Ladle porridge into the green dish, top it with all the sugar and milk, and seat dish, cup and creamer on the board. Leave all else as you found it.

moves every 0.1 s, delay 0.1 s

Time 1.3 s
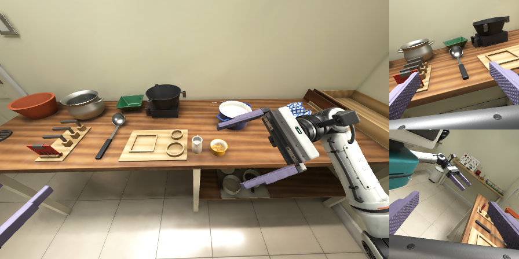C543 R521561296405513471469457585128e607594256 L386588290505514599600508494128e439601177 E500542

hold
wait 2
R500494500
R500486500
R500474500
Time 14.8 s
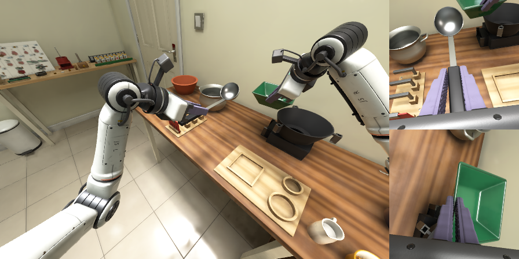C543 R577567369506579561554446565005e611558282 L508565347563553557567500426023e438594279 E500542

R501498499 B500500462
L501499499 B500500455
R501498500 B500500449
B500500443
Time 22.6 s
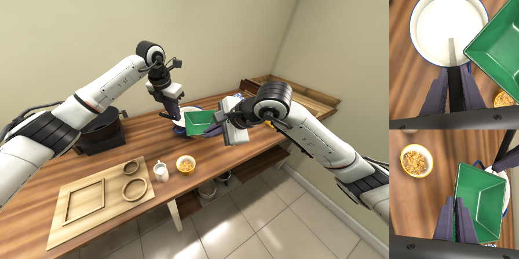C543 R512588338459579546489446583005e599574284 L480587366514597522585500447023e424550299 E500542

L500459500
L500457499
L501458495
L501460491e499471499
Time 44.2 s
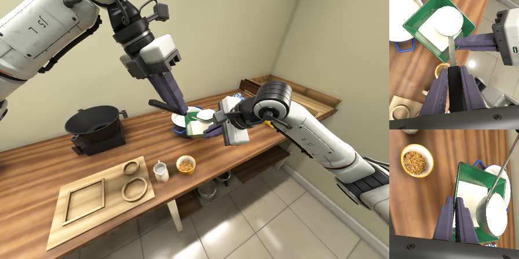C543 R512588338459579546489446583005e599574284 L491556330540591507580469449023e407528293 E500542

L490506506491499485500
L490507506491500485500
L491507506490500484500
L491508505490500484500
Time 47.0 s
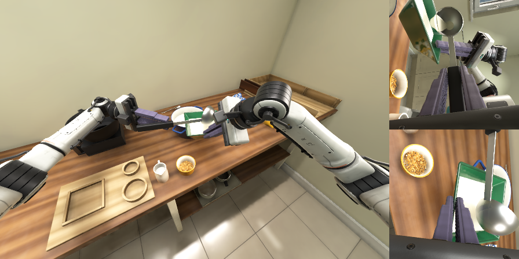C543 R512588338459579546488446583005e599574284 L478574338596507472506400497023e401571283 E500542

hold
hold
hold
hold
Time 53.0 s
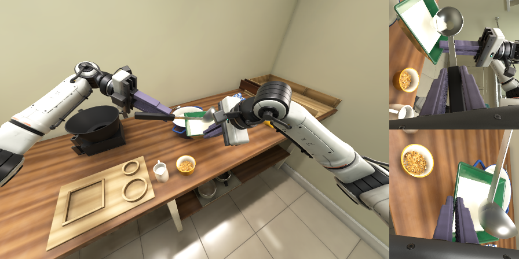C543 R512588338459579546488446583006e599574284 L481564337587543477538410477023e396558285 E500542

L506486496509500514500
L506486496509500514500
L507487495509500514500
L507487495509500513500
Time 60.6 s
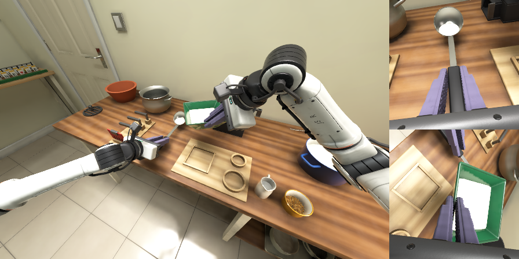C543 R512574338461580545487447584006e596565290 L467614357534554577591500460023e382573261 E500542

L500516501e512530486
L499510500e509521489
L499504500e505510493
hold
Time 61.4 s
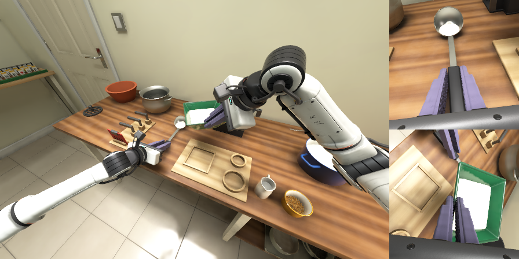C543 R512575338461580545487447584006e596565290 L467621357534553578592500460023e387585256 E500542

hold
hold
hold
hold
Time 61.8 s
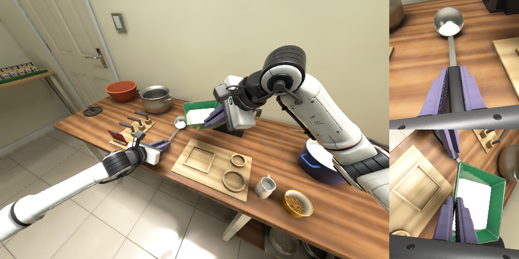C543 R512575338461580545487447584006e596565290 L467621357534553578592500460027e387585256 E500542

hold
hold
L499496498
L498492496
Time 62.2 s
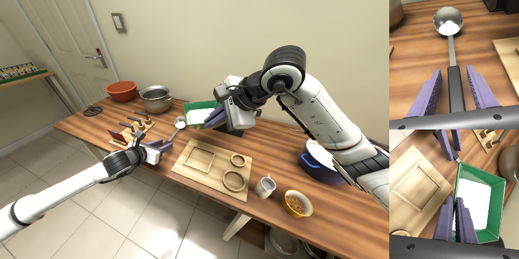C543 R512575338461580545487447584006e596565290 L467621357534553578592500460046e387585256 E500542

L497484494
L497478493
L498474493
L498475494
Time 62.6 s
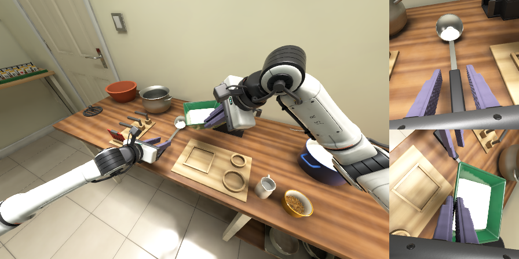C543 R512575338461580545487447584006e596565290 L466613355534553578592500460046e385583255 E500542

L499480497
L499487499
L499494500
L500498500
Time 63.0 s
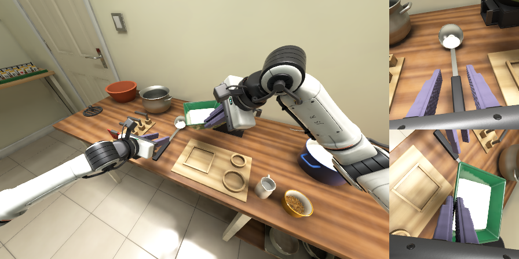C543 R512575338461580545487447584006e596565290 L465606353534553578592500460046e383579256 E500542

hold
hold
B500500499
B500500491
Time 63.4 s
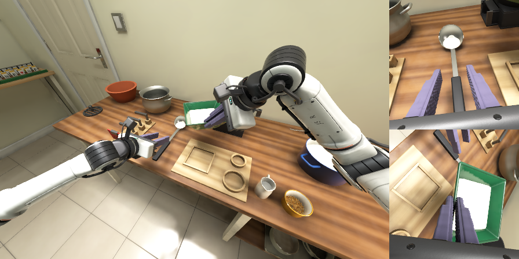C543 R512575338461580545487447584006e596565290 L465606353534553578592500460046e383579256 E500542

B500500477
R502497500 B500500461
L501499500 B500500447
R502497500503500501500 B500500437
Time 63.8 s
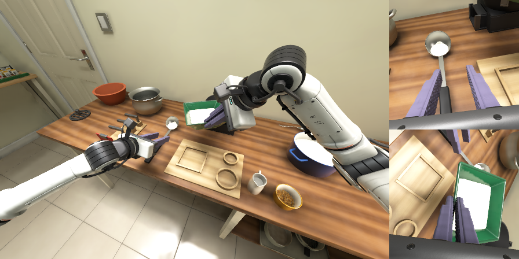C543 R512574338461581545487447584006e594565291 L465606353534553578592499460046e382579254 E500542

L501500500 B500500432
R501498499502500501500 B500500431
B500500435
L500499499 B500500443
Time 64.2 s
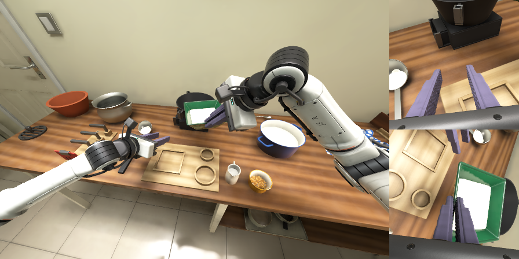C543 R513574338460580545488446584006e595565291 L466606354534553578592500460046e382579254 E500542

R499497500502500501500 B500500455
B500500469
L499500500 B500500485
R498498500 L498500499
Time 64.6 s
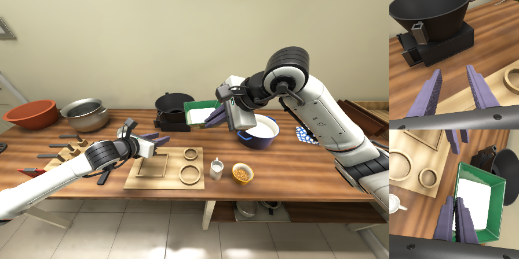C543 R512574338460580545488446583006e596566289 L466606354534553578592500460046e383579256 E500542

hold
hold
hold
R505495499 L505498497500502500540
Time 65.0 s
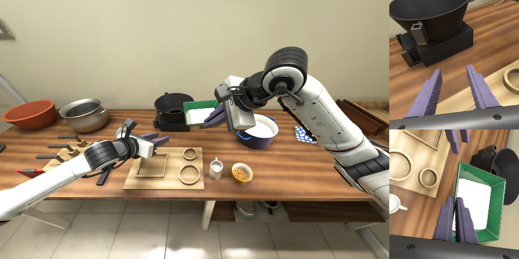C543 R512574338460580545488446583006e596566289 L465606353534553578592500460046e383579256 E500542

R510491499 L511497493500504501540
R519484500 L522494487499508501540
R526479500 L531491482499512501540
R530476500 L539489477499514502530
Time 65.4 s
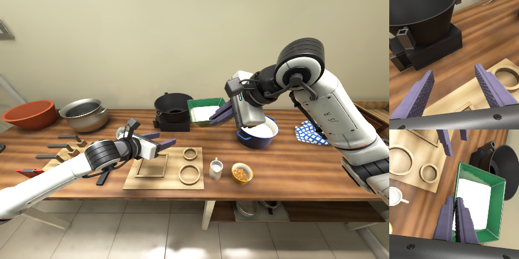C543 R518570338460580545488446584006e599564288 L472604349540554574588500452087e383579258 E500542

R529477500 L545488473498516502500
R522482500 L546487473498518502500e511494521
R513488500 L546487472498518502500e513493523
R506493500 L545488472498517502500
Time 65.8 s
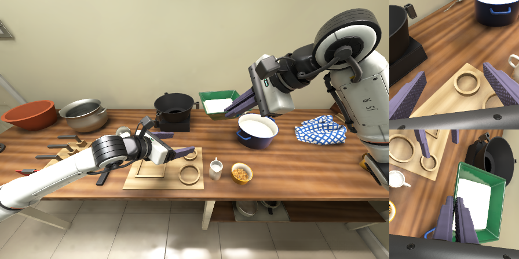C543 R528563338460580545488446584006e606560285 L491599339555557561574502432106e387578265 E500542

L545489472498518502500
L545492472498518502500
L545497472498517502500
L544503472498517502500
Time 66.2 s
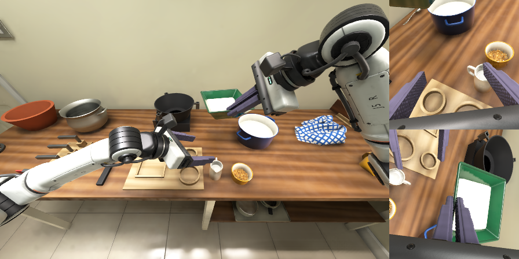C543 R530562338460580545488446583006e607559285 L511595326566561543554502416106e396577275 E500542

L542509472498517501500
L537512475499515501500
L530513480499512501500e521501511
L521510486499508501500
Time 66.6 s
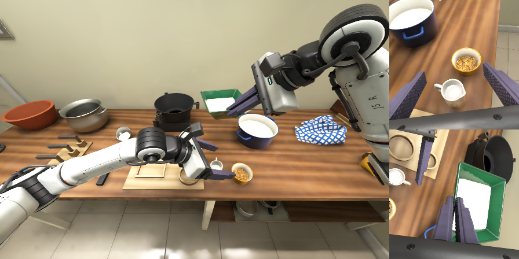C543 R529562338460580545488446583006e607559285 L528599315573564525532501405106e408578282 E500542

L513506491500505500500
L506502495500503500500
hold
hold
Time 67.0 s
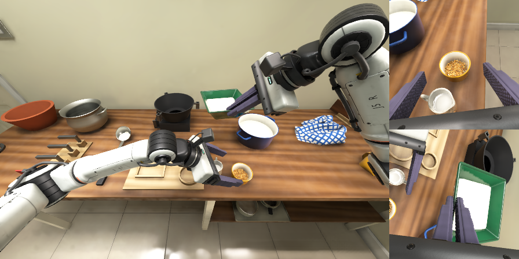C543 R529562338460580545488446583006e607559285 L533601312574564520526500403106e412578285 E500542

hold
L502502500
L506505501
L510509502
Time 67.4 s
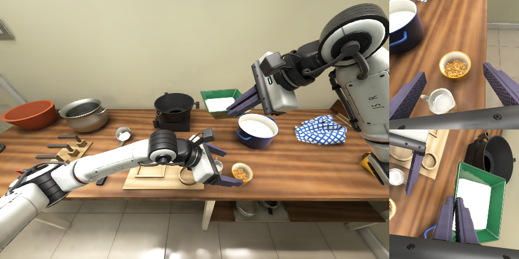C543 R529562338460580545488446583006e607559285 L534602312574564520526500403106e413578285 E500542

L514513503
L518517504
L520518505
L519517505
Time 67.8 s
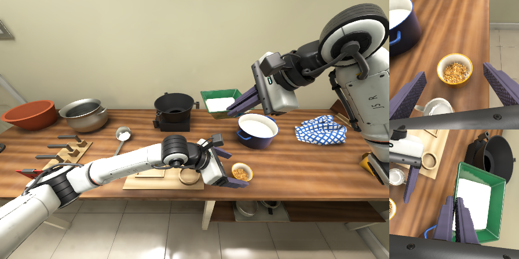C543 R529562338460580545488446583006e607559285 L541608314574564520526500403106e418581285 E500542

L517515504
L513511503
L508507502
L505504501
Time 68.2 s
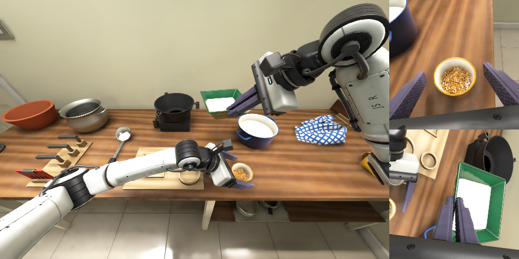C543 R529562338460580545488446583006e607559285 L547614316574564520526500403106e425584286 E500542

L503502500
hold
hold
L500500500500500500460
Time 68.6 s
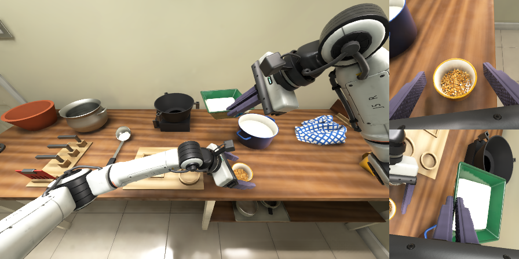C543 R529562338460580545488446583006e607559285 L548615316574564520526500403106e426585286 E500542

L500500500500500500460
L500500499500500500460
L500500499500500500460
L500500500500500500460
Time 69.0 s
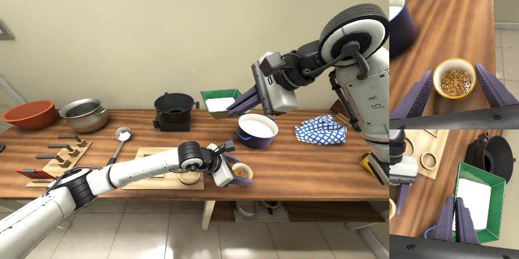C543 R529562338460580545488446583006e607559285 L548615316574564520526500403077e426585286 E500542

L500500500500500500490
L500500500500500500490
L500500500500500500490
hold
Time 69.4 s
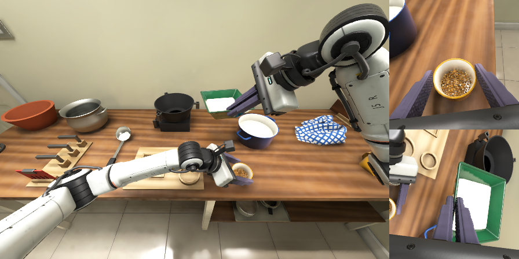C543 R529562338460580545488446583006e607559285 L549615316574564520526500403077e426585286 E500542

hold
hold
hold
hold
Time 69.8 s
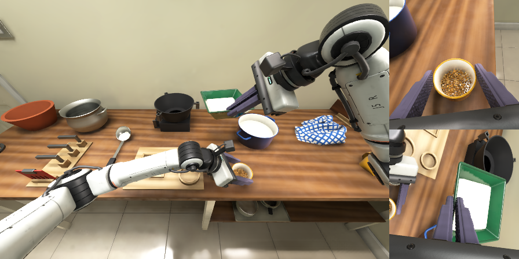C543 R529562338460580545488446583006e607559285 L549615316574564520526500403077e426585286 E500542

hold
L500497500
L500492499
L498484497499499500500
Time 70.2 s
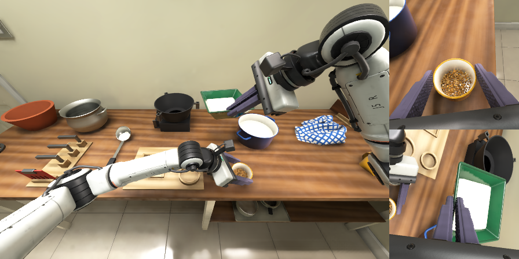C543 R529562338460580545488446583006e607559285 L548614316574564520526500403077e426585286 E500542

L495478495498498501500
L487472491496498502500
L481469485493497503500
L475468480491495504500
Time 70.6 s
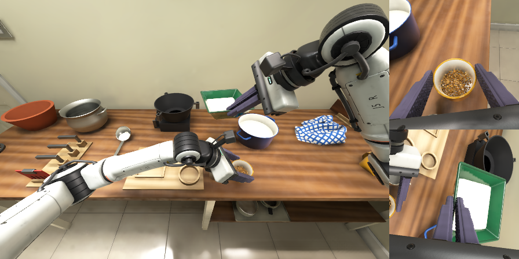C543 R529562338460580545488446583006e607559285 L544604313572567519529496404077e425581288 E500542

R500498499 L470469476490495505500
R500500498502499500500 L469469475489495506500
R501503496502497500500 L470469477488494506500
R502508490502493501500 L474469482487494506500
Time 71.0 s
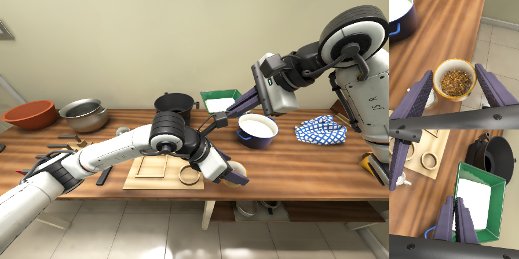C543 R529563337460580545487446583006e607559284 L532591303565575514537484408077e421574291 E500542

R503514485502490501500 L478470488487493507500
R504521479502487500500 L483471495486493507500
R505526474501484500500 L487471500486493507500
R507528471501483500500e518517470 L489469502486493507500
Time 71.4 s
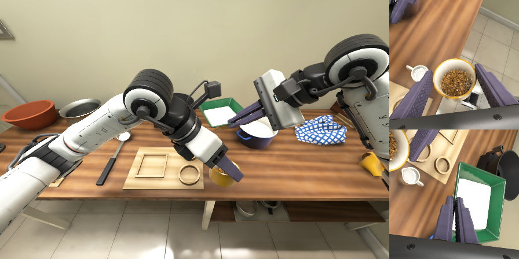C543 R531571330452579538473446579006e613564278 L523578299557582504548471418077e421564295 E500542

R508527470501483500500 L490468502486492507500
R508525470502483500500 L491471501487493507500
R508521470502483501500 L492475501489494506500
R505512473501483501500 L495481500493496504500e502481503
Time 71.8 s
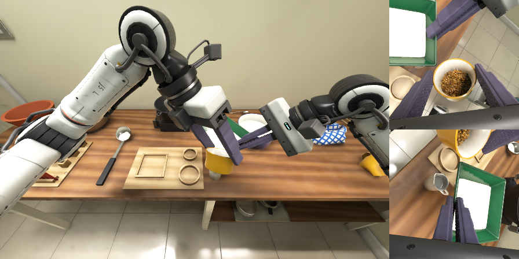C543 R534583317444579524453446569006e621571264 L519566300548587492560461430077e426552299 E500542

R501501475501482500500 L497488500496497502500e499484502
R497489479502482500500 L498494500e499490501
R494480481501483501500
R494476485501485502500
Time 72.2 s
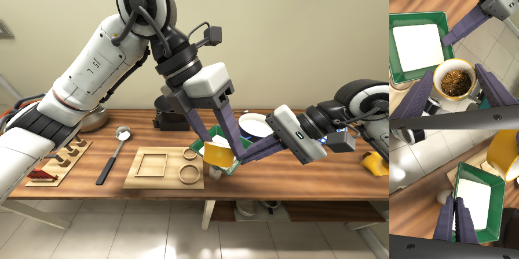C543 R534582307440580507435446554006e623571261 L518560300546588489564459435077e427545300 E500542

R494480487501487502500
R496486491502491502500
R498491494501495502500 L500500500499500500500
R499494497
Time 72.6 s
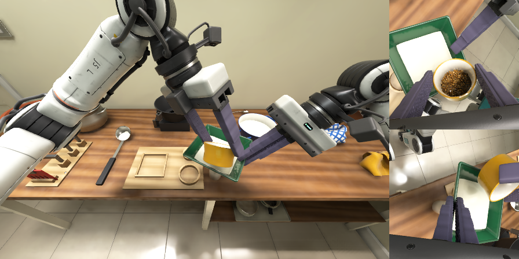C543 R533576301439580497427446542006e620569267 L518561300546588489564459435077e426545300 E500542

hold
R500498500501500501500
hold
R499497500501500502500
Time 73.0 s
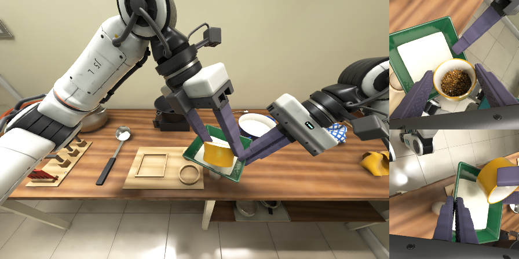C543 R532575301440580496426446541006e620568268 L518561300546588488564458435077e427545300 E500542

R499497500500500503500 L500500499498499500500
L500500500496498501500
L501501501492497502500
R500498500 L502502502488495502500
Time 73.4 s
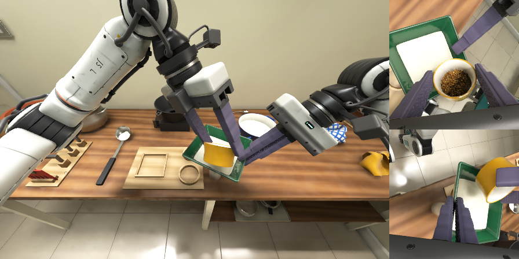C543 R532575301439579496427446542006e620568267 L518561300545588485565456438077e427546300 E500542

L502503502485494502500e503502500
L502504502484494503500e500496500
R500498500 L503504503484493503500e503495501
L503504504483493503500
